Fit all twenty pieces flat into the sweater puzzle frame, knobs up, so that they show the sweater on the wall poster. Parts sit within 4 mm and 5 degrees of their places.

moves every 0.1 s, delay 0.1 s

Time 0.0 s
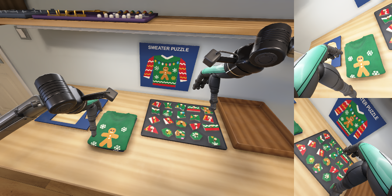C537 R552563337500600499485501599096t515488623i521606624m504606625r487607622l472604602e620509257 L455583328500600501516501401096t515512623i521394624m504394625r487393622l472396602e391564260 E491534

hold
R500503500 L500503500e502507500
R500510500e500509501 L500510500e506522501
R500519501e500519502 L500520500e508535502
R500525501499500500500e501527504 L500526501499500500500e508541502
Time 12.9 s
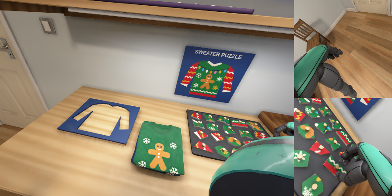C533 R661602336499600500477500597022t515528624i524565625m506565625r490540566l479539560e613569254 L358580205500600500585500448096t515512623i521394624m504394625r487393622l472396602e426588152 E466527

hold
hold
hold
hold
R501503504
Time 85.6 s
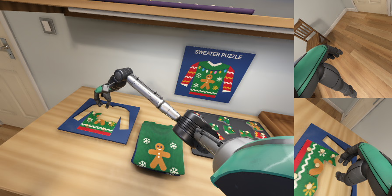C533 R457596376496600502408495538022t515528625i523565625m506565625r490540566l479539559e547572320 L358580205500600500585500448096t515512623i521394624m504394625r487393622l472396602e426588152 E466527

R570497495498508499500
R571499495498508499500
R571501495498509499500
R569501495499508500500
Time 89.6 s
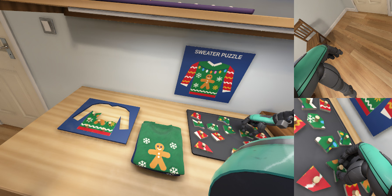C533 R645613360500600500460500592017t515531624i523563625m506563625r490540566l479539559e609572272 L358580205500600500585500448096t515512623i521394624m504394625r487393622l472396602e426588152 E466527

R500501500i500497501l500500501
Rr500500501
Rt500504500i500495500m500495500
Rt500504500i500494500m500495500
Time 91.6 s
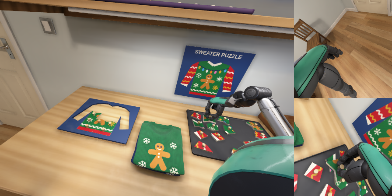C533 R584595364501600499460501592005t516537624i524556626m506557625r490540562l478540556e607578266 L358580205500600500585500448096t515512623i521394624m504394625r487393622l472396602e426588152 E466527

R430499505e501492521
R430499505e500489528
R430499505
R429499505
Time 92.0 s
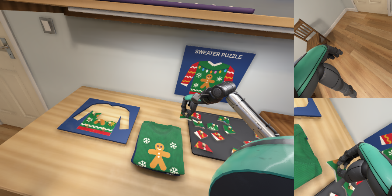C533 R554595366501600499460501592005t516536624i524556626m506557625r490540562l478540556e607574275 L358580205500600500585500448096t515512623i521394624m504394625r487393622l472396602e426588152 E466527

R431498505501499501500
R446498504
R461499503e495468530
R467499502e496462527
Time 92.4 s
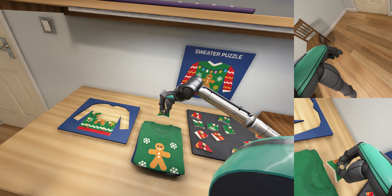C533 R529595367501600500459501591005t516536624i524556626m506557625r490540562l478540556e605563292 L358580205500600500585500448096t515512623i521394624m504394625r487393622l472396602e426588151 E466527

R470499502e490475524
R467500504e476517520
R456499505e457548521
R445500504
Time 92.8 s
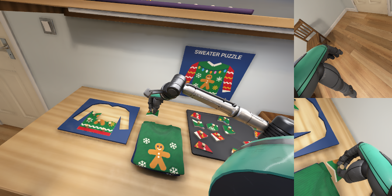C533 R517595369501600500460500592005t516536624i524556626m506557625r490540562l478540556e599557303 L358580205499600500585501448096t515512623i521394624m504394625r487393622l472396602e426588152 E466527

R438500504
R433501503
R432504502
R435508503
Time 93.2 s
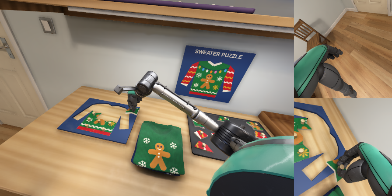C533 R488595370500600500460501591005t516536624i524556626m506557625r490540562l478540556e574573313 L358580205499600500585500448096t515512623i521394624m504394625r487393622l472396602e426588151 E466527

R447515503
R460519503
R477521502
R490520501
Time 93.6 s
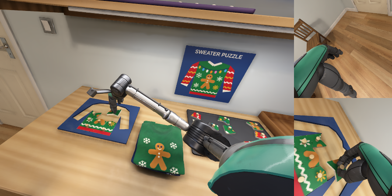C533 R466601372501600500459500591005t516536624i524556626m506557625r490540562l478540556e552577316 L358580205500600500585500448096t515512623i521394624m504394625r487393622l472396602e426588152 E466527

R499514501
R501506500
hold
hold
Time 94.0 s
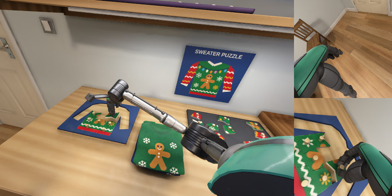C533 R465606372500600500460500592005t516536624i524556626m506557625r490540562l478540556e550579315 L358580205500600500585500448096t515512623i521394624m504394625r487393622l472396602e426588152 E466527

R502505500501499502500
R503510500502498503500
R503511500
R502507500
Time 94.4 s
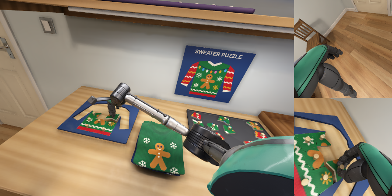C533 R466609372498600502458497591005t516536624i524556626m506557625r490540562l478540556e552580314 L358580205500600500585500448096t515512623i521394624m504394625r487393622l472396602e426588152 E466527

R501506500
R500505500
R500504500
R500504500
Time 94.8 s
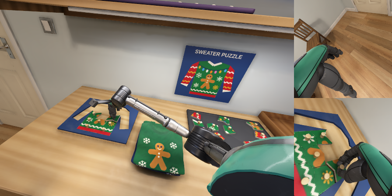C533 R466611372497600502458497591005t516536624i524556626m506557625r490540562l478540556e553581313 L358580205500600500585500448096t515512623i521394624m504394625r487393622l472396602e426588152 E466527

R500504500
R500504499
R501503498
R501502498
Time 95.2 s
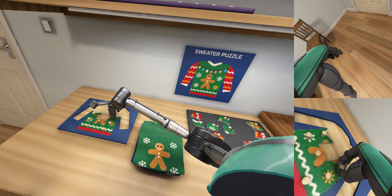C533 R466613372497600502458497591005t516536624i524556626m506557625r490540562l478540556e553581313 L358580205500600500585500448096t515512623i521394624m504394625r487393622l472396602e426588152 E466527

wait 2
Rt500501500i500499500m500499500
Rt500499500i500499500m500499500
Ri500501500m500501500
Rt500498500i500502500m500502500
Rt500497500i500503500m500503500
Rt500496500i500503500m500503500
Rt500491500i500510499m500507500r500500502l500500501
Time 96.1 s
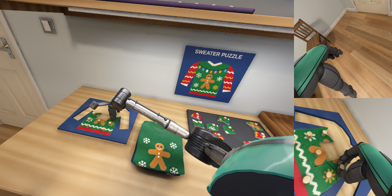C533 R466613371497600502458497591009t516535624i524558626m506559625r490540562l478540556e554582313 L358580205500600500585500448096t515512623i521394624m504394625r487393622l472396602e426588152 E466527

Rt499490500i500511499l500500502
Rt499490501i499506500m500504500
R501500500t499492501i499500500r500500502
R501494500t500493501r500500502l500500501
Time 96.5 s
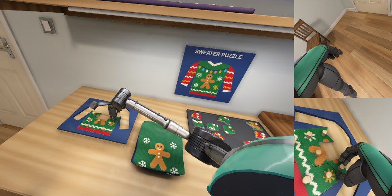C533 R466613371497600502458497591024t515528624i524568626m506565625r490540564l478540558e554582313 L358580205500600500585500448096t515512623i521394624m504394625r487393622l472396602e426588152 E466527

R501483499i500498500
R508471500500501500500t500501500
R521464501500504500500t500505500l501499501
R538466502500507500500t500506500e528487504
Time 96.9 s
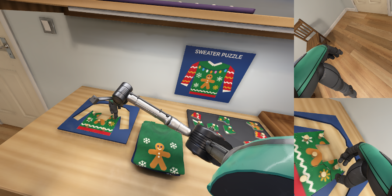C533 R469605371498600502459497591027t515523624i524565626m506565625r490540566l478540558e555580314 L358580205500600500585500448096t515512623i521394624m504394625r487393622l472396602e426588152 E466527

R554474502499510500500
R564483502499512500500
R568491502499513500500
R569496502499513500500
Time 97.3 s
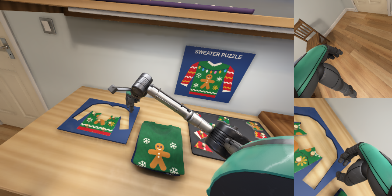C533 R488596372497600502471497596022t515528624i524565626m506565625r490540566l479539559e570576313 L358580205500600500585500448096t515512623i521394624m504394625r487393622l472396602e426588152 E466527

R570499503499513499500
R567500502499513499500
R560500502499511499500e545464480
R554500502499510499500e535474478
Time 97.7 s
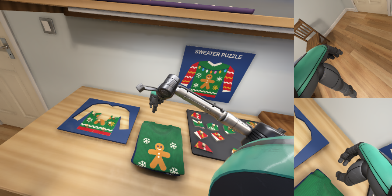C533 R520595372498600502492498600022t515528624i524565626m506565625r490540566l479539559e593566305 L358580205500600500585500448096t515512623i521394624m504394625r487393622l472396602e426588152 E466527

R554499502499510500500e523501472
R558500501499511500500e515520467
R564502501499513499500
R568501502499513499500
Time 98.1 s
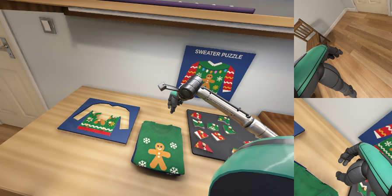C533 R540594373497600502505499600022t515528624i524565626m506565625r490540566l479539559e604564293 L358580205500600500585500448096t515512623i521394624m504394625r487393622l472396602e426588152 E466527

R570501502499513499500
R570501501499514499500
R570502501499514498500
R570502501499513498500e503505482
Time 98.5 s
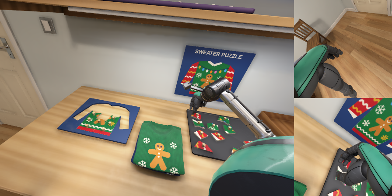C533 R572594374498600501526499597022t515528624i524565626m506565625r490540566l479539559e606573279 L358580205500600500585500448096t515512623i521394624m504394625r487393622l472396602e426588152 E466527

R570502502499513499500e503502486
R570501502499514499500e502501491
R569502501499514499500e502500494
R569502501500513499500e502498498
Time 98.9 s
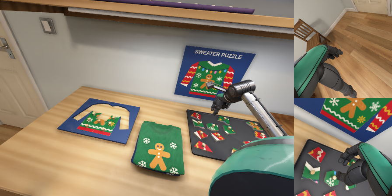C533 R602594375499600500544500590022t515528624i524565626m506565625r490540566l479539559e607575274 L358580205500600500585500448096t515512623i521394624m504394625r487393622l472396602e426588152 E466527

R569501501500513499500e502496501
R569501501499513499500e503493506
R569503501499514499500e503490509
R568505501500514499500e503488512
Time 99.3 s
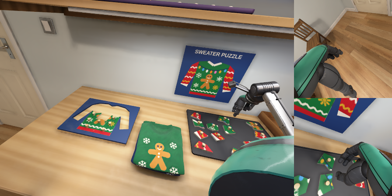C533 R631594375499600500560501580022t515528624i524565626m506565625r490540566l479539559e608573274 L358580205500600500585500448096t515512623i521394624m504394625r487393622l472396602e426587152 E466527

R566507502500513499500
R564512501500512499500
R554516501500510499500
R542521501500508499500
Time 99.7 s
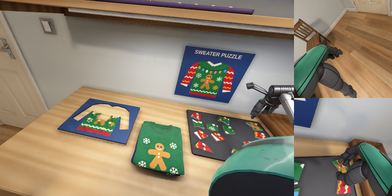C533 R655597376499600500572501569022t515528624i524565626m506565625r490540566l479539559e609567281 L358580205500600500585500448096t515512623i521394624m504394625r487393622l472396602e426588152 E466527

R527523500500506498500
R513521499
R505515500
hold
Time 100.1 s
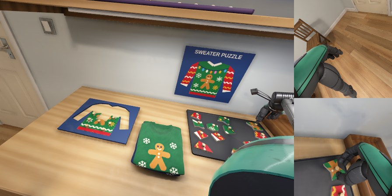C533 R668605376500600500578500563022t515528624i524565626m506565625r490540566l479539559e608564286 L358580205500600500585500448096t515512623i521394624m504394625r487393622l472396602e426588152 E466527

R500502500
hold
hold
R501501500
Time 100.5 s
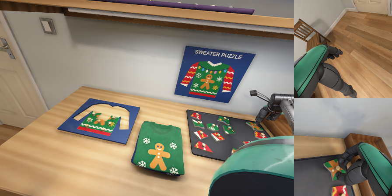C533 R668607376500600500578500563022t515528624i524565626m506565625r490540566l479539559e608564286 L358580205500600500585500448096t515512623i521394624m504394625r487393622l472396602e426588152 E466527

R502504501
R503506501
R502508501
R501509501
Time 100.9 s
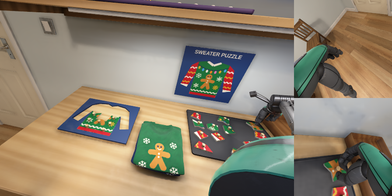C533 R669609376500600500578500563022t515528624i524565626m506565625r490540566l479539559e608564287 L358580205500600500585500448096t515512623i521394624m504394625r487393622l472396602e426588152 E466527

R500510501i500499500m500499500
R500509500t500501500i500498500
R500507499t500504499i500497499m500498499r500500499l500500499
R500504500t500503500i500497500m500497500r499500500l500500501
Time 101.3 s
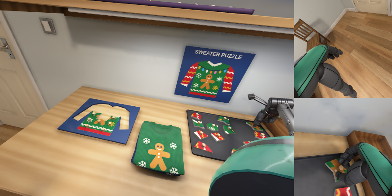C533 R669613376500600500578500563021t515529624i524564626m506564625r490540566l479539559e607564288 L358580205500600500585500448096t515512623i521394624m504394625r487393622l472396602e426588152 E466527

Rt500504500i500495500m500495500
Rt500503500r500500501l500500501
Rt500504500i500495500m500495500
Rt500504500i500494500m500495500
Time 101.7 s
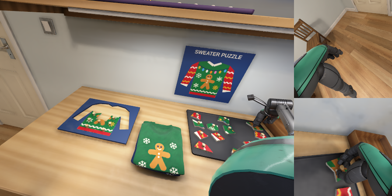C533 R669614377500600500578500563011t515533624i524559626m506560625r490540566l479539560e607565288 L358580205500600500585500448096t515512623i521394624m504394625r487393622l472396602e426588152 E466527

Rt500504500m500495500
Rt500499500i500494500m500499500
Rt500503499i500498499m500499499r500500499l500500499
Rt500504499m500499499r500500498l500500498
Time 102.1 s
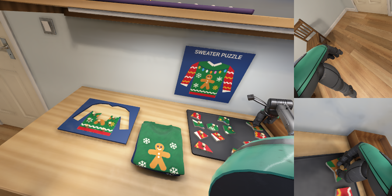C533 R669614377500600500578500563006t515534625i524555626m506556626r490540566l479539560e607565288 L358580205500600500585500448096t515512623i521394624m504394625r487393622l472396602e426588152 E466527

Rt500506499i499499499m500497499r500500497l500500497
R500492500r500500497
R500480500
R491469500500499500500r500501498l501501499
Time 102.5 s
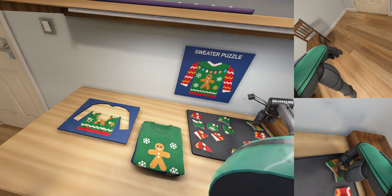C533 R669612377500600500578500563005t515535625i524554626m507556626r490540563l478539557e607565288 L358580205500600500585500448096t515512623i521394624m504394625r487393622l472396602e426588152 E466527

R477464499500497500500e507501486
R461467499500494500500
R445476498499491501500
R436484499499489501500
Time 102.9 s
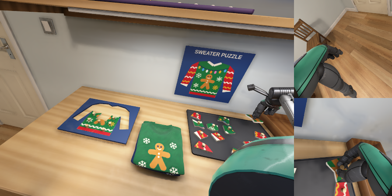C533 R657598377501600501574499567005t515535625i524554626m507556626r490541562l479540556e609565282 L358580205500600500585500448096t515512623i521394624m504394625r487393622l472396602e426588152 E466527

R432491499499489501500
R431496499499489501500e498511488
R431499499500489501500
R431500499500489501500
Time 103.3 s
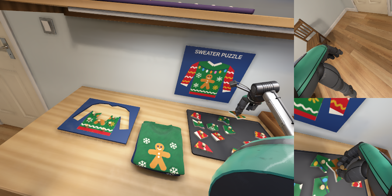C533 R628594376501600500562499578005t515535625i524554626m507556626r490541562l479540556e608572276 L358580205500600500585500448096t515512623i521394624m504394625r487393622l472396602e426588152 E466527

R431500500499488501500
R431500500499488501500e498500505
R430500500499489501500e499497508
R430500499500489501500e499495512
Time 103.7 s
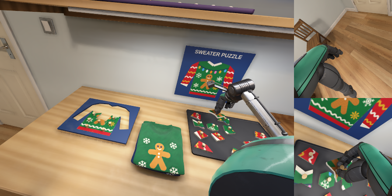C533 R600595376501600500549500587005t515535625i524554626m507556626r490541562l479540556e607574275 L358580205500600500585501448096t515512623i521394624m504394625r487393622l472396602e426588152 E466527

R430499499500488501500
R430499500499488501500
R430499500499489501500
R430500500500489501500e496480529
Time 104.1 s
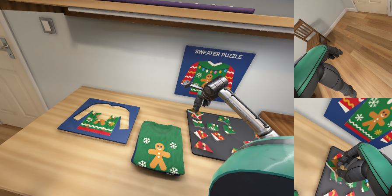C533 R570594376501600499534500594005t515535625i524554626m507556626r490541562l479540556e606571282 L358580205500600500585500448096t515512623i521394624m504394625r487393622l472396602e426588152 E466527

R430500500500488502500e495473533
R435499499500489502500e493470533
R444499499500491501500e489474531
R451499499500492501500e480499525
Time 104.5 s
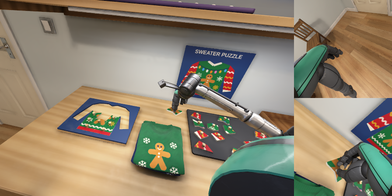C533 R543595375501600499519501598005t515535625i524554626m507556626r490541562l479540556e604560296 L358580205500600500585500448096t515512623i521394624m504394625r487393622l472396602e426588152 E466527

R447500500500491501500e466527522
R437500500500490501500e454536524
R431499499500489501500
R429499498500488501500
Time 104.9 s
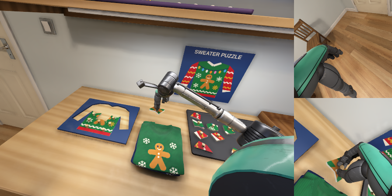C533 R519595375501600499506501600005t515535625i524554626m507556626r490541562l479540556e590566307 L358580205499600500585500448096t515512623i521394624m504394625r487393622l472396602e426588152 E466527

R430498499501488501500
R432499498501489500500
R433501498500489500500
R433503499500489501500
